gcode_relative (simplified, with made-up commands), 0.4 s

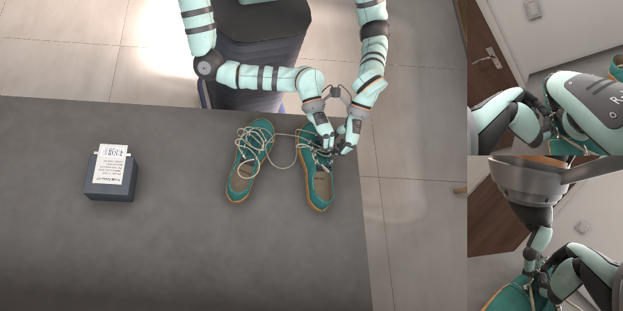R 583 51 74, 56 8 -83, 83 -5 55, 0, tips 14 31 91, 16 43 92, 6 37 56. L 582 70 68, 7 -49 -87, -99 4 -10, 0, tips 15 -32 90, 16 -44 92, 5 -37 60. Base. Camera 917 -356 1014, -36 14 -92, 23 97 6

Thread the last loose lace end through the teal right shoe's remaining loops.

T1 G91 G1 X-0.2 Y0.4 Z0.3 A-0.1 B1.0 C-0.4 S7.0
T1 M100 (thumb) -0.6 -9.4 1.5
T1 M100 (index) -2.2 15.0 1.3
T1 M100 (middle) -1.0 -0.1 6.3
T2 G91 G1 X0.0 Y0.0 Z0.0 A0.0 B0.0 C0.0 S0.5
T2 M100 (middle) 0.1 -0.1 -3.2
